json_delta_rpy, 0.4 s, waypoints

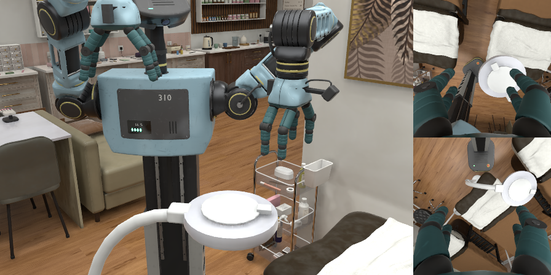R 412 15 1496, 0 0 -100, 0 100 0, 112, tips 19 -66 131, 19 66 131, -19 66 131, -19 -66 131. L 386 336 1350, -1 0 -100, 82 -58 -1, 93, tips 19 55 131, 19 -54 131, -19 -54 131, -19 54 131. Camera 1124 244 1616, -94 -9 -33, -9 100 -2

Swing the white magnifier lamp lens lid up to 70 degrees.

{"right": {"position": {"x": 0.0, "y": -0.1, "z": 0.1}, "rotation": {"roll": 0.1, "pitch": 0.0, "yaw": 0.0}}, "left": {"position": {"x": 28.8, "y": -21.4, "z": -92.2}, "rotation": {"roll": 0.1, "pitch": -0.2, "yaw": 30.1}, "grip": 0.84, "thumb": {"thumb_x": 0.0, "thumb_y": 0.1, "thumb_z": 0.5}, "index": {"index_x": 0.0, "index_y": -0.4, "index_z": 0.2}, "middle": {"middle_x": 0.0, "middle_y": -0.4, "middle_z": 0.2}, "ring": {"ring_x": 0.0, "ring_y": 0.4, "ring_z": 0.0}}}
